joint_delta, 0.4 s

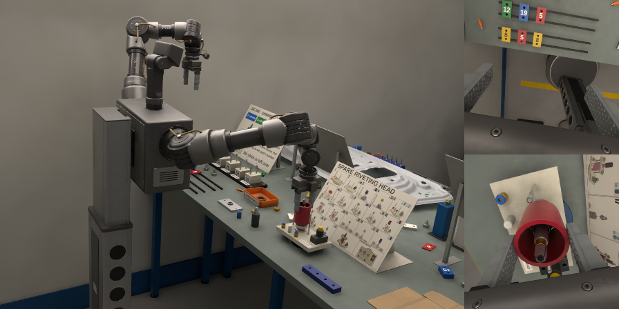R joints 116 38 -128 98 -67 17 -127, 542 -339 140, 0 0 -100, 100 7 0, 57. L joints -7 147 25 102 -84 57 122, 389 419 461, 0 0 -100, 0 -100 0, 110. Torso joints 747. Base. Camera -649 -1840 961, 47 82 -32, 88 -47 7

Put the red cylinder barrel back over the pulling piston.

R489500499500507491501495 B500500500
